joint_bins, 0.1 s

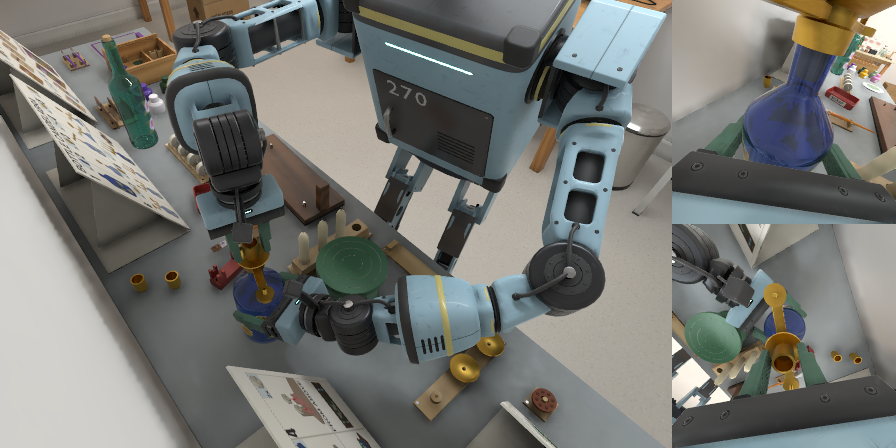R joints 112 14 -81 75 -93 98 -3, 560 -54 232, -1 1 -100, 90 -45 -1, 36. L joints 85 22 -88 73 -37 28 95, 561 -60 91, 13 -93 -34, -99 -14 1, 89. Torso joints 433. Base. Camera 831 309 776, -54 -40 -74, -61 79 2

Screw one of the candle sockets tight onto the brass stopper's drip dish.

128 128 128 128 128 128 85 84 128 128 128 128 128 128 128 183 128 128 128 128
